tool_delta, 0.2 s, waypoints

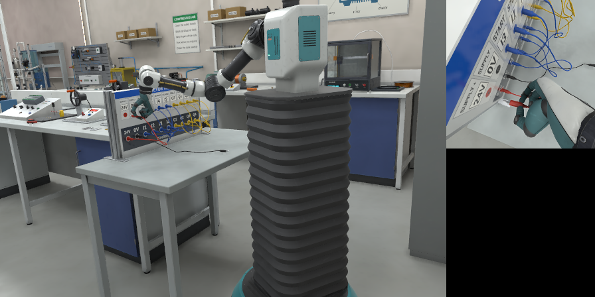R -434 273 1760, -65 73 -22, 48 61 63, 1, tips 17 35 106, 19 56 108, 6 45 62, -10 43 56, -22 42 51. Base. Camera 1256, -1 25 97, 100 6 0

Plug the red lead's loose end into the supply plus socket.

R519503505498504503499t501505498i501495497m500499501r500500500l501499501 B500500500
